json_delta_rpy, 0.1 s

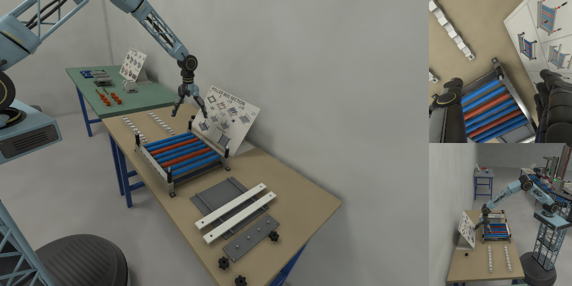R 797 -199 1018, 5 -7 -100, 58 -81 8, 152, tips 0 -93 176, 30 90 178, 0 89 178, -30 90 178. Base. Camera -107 -816 1519, 76 37 -53, 49 -87 10

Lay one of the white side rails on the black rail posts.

{"arm": {"position": {"x": -2.5, "y": -3.7, "z": 8.2}, "grip": 0.94, "thumb": {"thumb_x": 0.0, "thumb_y": 3.4, "thumb_z": 0.7}, "index": {"index_x": 0.0, "index_y": -3.9, "index_z": 0.2}, "middle": {"middle_x": 0.0, "middle_y": -4.1, "middle_z": 0.9}, "ring": {"ring_x": 0.0, "ring_y": -3.0, "ring_z": 0.2}}}
